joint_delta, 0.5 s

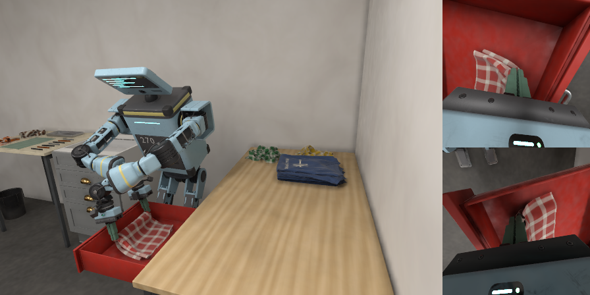R joints 88 9 -101 104 60 -66 94, 330 85 772, -2 29 -96, -9 95 29, 2. L joints 102 9 -111 67 74 -78 -108, 566 110 775, 12 30 -95, 13 -95 -28, 2. Torso joints 440. Base. Camera 1259 984 1448, -86 -43 -29, -43 90 -5

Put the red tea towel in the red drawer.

R511469468464512457507498 L475520518507488570491498 B500500500
